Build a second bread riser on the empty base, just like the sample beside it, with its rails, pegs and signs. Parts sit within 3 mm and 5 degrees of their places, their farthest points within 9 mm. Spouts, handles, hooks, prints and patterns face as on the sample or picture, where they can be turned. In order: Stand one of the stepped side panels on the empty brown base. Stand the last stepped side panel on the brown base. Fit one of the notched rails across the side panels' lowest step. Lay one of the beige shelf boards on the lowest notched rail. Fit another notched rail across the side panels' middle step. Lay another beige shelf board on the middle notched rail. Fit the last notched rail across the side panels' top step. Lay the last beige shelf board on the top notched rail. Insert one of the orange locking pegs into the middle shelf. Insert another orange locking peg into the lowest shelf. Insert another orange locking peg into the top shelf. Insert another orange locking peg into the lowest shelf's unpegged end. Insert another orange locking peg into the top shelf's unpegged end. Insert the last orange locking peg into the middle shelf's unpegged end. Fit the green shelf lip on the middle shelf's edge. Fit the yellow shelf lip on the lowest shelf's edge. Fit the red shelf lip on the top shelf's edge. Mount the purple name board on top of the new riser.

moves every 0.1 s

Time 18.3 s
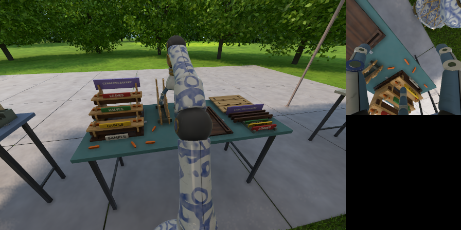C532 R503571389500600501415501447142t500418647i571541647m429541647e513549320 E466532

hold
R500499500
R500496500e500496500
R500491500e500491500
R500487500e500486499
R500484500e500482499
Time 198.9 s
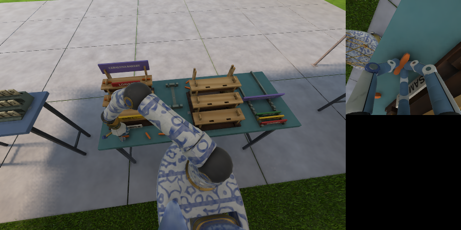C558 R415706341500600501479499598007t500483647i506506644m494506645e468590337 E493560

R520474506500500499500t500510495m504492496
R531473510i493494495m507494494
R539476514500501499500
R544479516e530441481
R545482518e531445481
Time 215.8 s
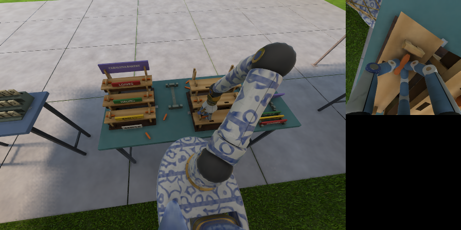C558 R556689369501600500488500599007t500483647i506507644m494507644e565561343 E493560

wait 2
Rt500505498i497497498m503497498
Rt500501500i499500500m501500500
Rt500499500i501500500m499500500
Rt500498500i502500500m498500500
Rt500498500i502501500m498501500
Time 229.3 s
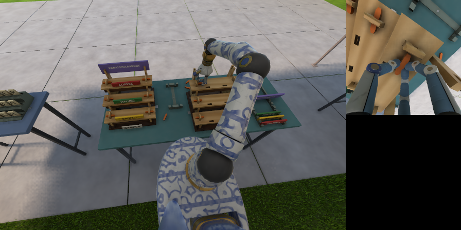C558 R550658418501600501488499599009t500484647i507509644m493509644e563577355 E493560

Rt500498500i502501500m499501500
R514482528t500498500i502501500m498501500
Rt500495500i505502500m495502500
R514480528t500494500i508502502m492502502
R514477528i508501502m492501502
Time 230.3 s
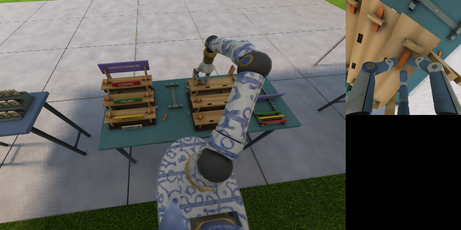C558 R550655418501600501488499599027t500478647i518511646m482511646e563575354 E493560

Rm499500500
hold
hold
R513483527
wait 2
R517483527506508502500t500503500i499499500m501499500
R522484527506514502500t500508500i494497500m506496500
R528483528506521502500t500505500i495497500m505497500e520458460
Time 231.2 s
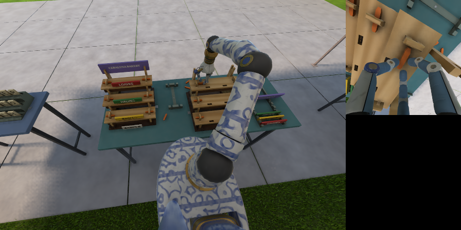C558 R552655418501600501495499600023t500481647i517510647m482510647e563575354 E493560

R534483528506528502500t500509496i489494495m511494495
R536483528506530502500t500503500i498499500m502499500
R535484528506529502500t500504501i497499501m502499501
R529486528506521502500m500500502
R523488528506513501500t500505498i494497497m506497497
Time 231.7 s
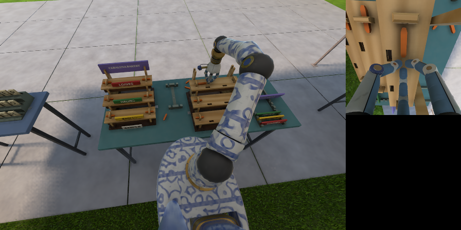C558 R562656418500600501537499593008t500489647i510506647m489506646e565576354 E493560

R516491528t500515491i481489488m519489488
R510492528t500499500i500500501m500500501
R507489527m497502503
R504485526
R502484526
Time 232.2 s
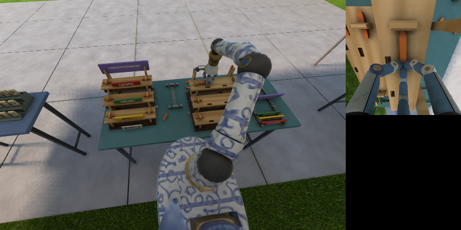C558 R558658418501600501539499592004t500490646i508505646m491505646e564576355 E493560

R500485527506504501500i502501501
R498485527t500499501i503501501
R497485527
R498485527
R500486527506504502500i503500501m499500501e513456463
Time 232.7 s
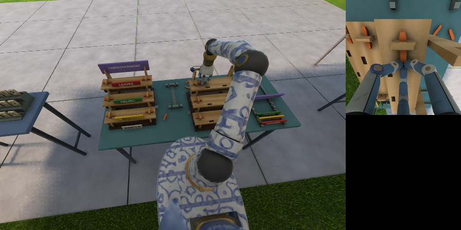C558 R551658417501600501539499592005t500490646i509506646m491505646e561574355 E493560

R505486527t500498501i503500501
hold
Ri503500501
hold
R512486529t500495501i505501501m497501501
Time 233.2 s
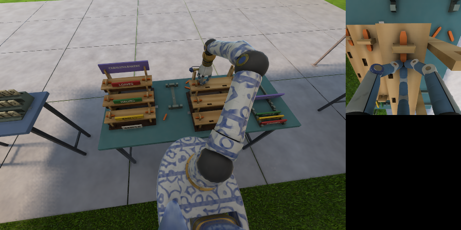C558 R550659417500600500540499592006t500490646i510506646m491506647e561575355 E493560

R515484527t500488501i511505501m491505501
R518482525t500480500i517509500m484508500
R518477525t500476499i522512499m478512499
R512473523505505502500t500488499i510507499m488507499
R501468515504508502500t500499500i502502500m496502500
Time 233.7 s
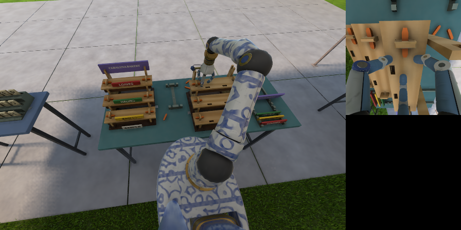C558 R551656416500600501541500591050t500466646i529516646m472516646e562573353 E493560

R491465506504511502500m502499501
R477472497503515502500t500503500i497499500
R465485491502519502500i498499500
R460500490502523503500t500501500m501500500e488444449
R459512491501525503500e487452454
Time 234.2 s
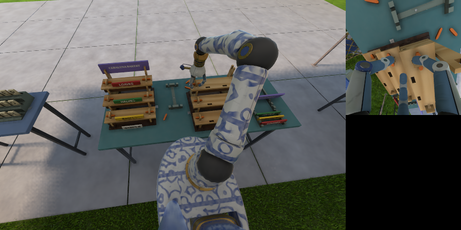C558 R535650405500600501565499576044t500470646i526515646m474515647e554560347 E493560

R461520493501527503500e484458461
R462525495501528503500
R463528497501529503500
R463530499502530503500
R464531501503529503500
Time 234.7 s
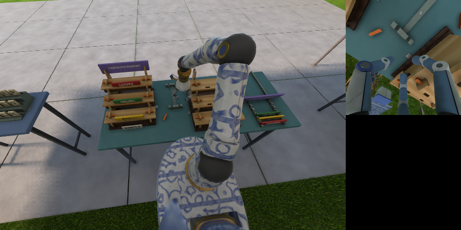C558 R515666394500600501594500534044t500470646i526515646m474515647e541559350 E493560

R464531502503528502500
R463532502502528502500
R463533502503526502500e470479481
R463533502503524501500
R463532503503521501500
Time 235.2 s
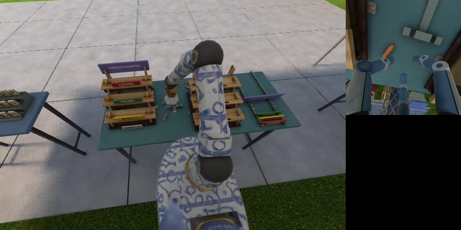C558 R495690384500600500598500482044t500470646i526515646m474515647e523567356 E493560

R466529505504516501500
R469526505504512501500
R476518508503508501500
R483510511503504500500e474472473
R489503514503501500500e480467472
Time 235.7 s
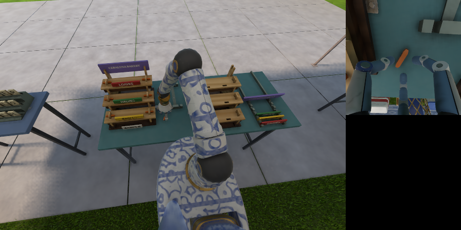C558 R486701379500600502594501465044t500470646i526515646m474515647e509575358 E493560

Re487465473
hold
hold
R494503514502499500500t500502500i498499500m503498499
R494508514501498500500t500505500i496498500m505497499
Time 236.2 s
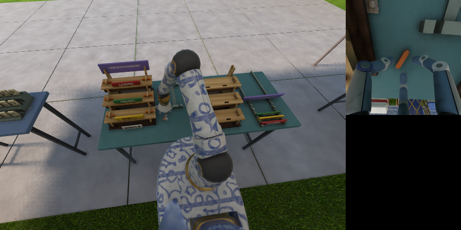C558 R485702380500600502594500466041t500471646i525514646m475514646e508575358 E493560

R494512515502498501500m505497500
R494512516t500505500i496498500e483475479
R493509516t500504500i496498500m504498500
R492506516t500504500i496498500m504497500
R493503516t500504500i496498500m504497500
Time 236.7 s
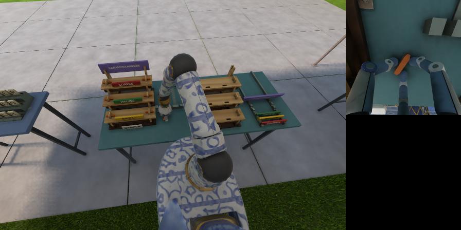C558 R485708380500600501594501467027t500479646i519511646m481511646e506580359 E493560

Rt500504500i496498500m504498500
Rt500504500i496498500m504498500
Rt500504500i496498500m504498500
Rt500504500i496497500m504498500
Rt500499500i496497500m504498500
